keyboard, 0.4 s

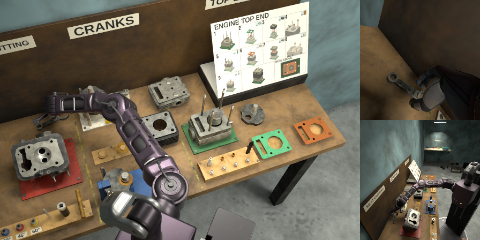R -445 1174 791, 0 100 0, -56 0 83, 34, tips 13 16 104, 20 63 105, 5 63 106, -8 34 55, -18 33 50. Base. Camera 1210, 3 83 56, 100 -4 0

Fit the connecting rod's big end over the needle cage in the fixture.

> f1
